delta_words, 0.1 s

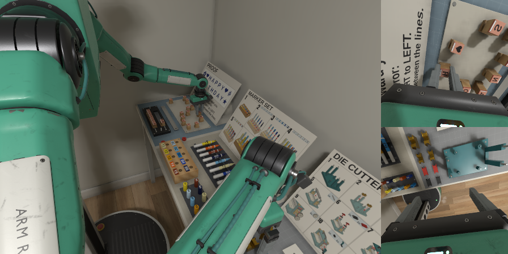R 136 473 264, 0 100 0, 34 0 -94, 110. L 62 711 1127, 0 100 0, -90 0 -43, 20. Base. Camera 740, 1 59 81, 100 -1 0

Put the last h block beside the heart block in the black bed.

R right 0 L right 0 close 20 B500500500
